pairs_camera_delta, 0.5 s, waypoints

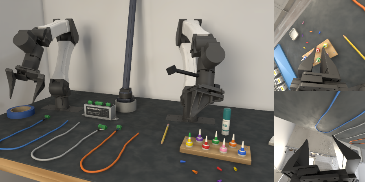R -422 25 882, -12 92 -36, 94 23 27, 75. L 159 69 719, -15 95 -27, -34 21 92, 18. Camera 1169, 0 -97 -25

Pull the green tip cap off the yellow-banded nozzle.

L: position x=+5 y=+15 z=+17 rotation rx=+0.3 ry=+14.5 rz=-6.1
